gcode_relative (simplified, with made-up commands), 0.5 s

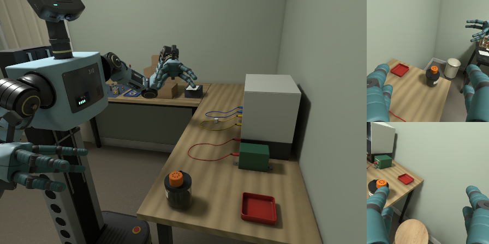R 372 -405 1107, 90 35 -25, 42 -82 38, 112, tips 19 -66 131, 19 66 131, -19 66 131, -19 -66 131. L 434 103 1141, 39 -87 -32, -90 -42 6, 112, tips 19 66 131, 19 -66 131, -19 -66 131, -19 66 131. Base. Camera 686 -694 1364, -25 87 -42, 96 26 -4

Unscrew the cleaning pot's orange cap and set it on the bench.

T1 G91 G1 X3.0 Y-1.2 Z-1.5
T2 G91 G1 X3.0 Y-1.0 Z-1.5
M100 (base) 55.7 -25.3 -12.3
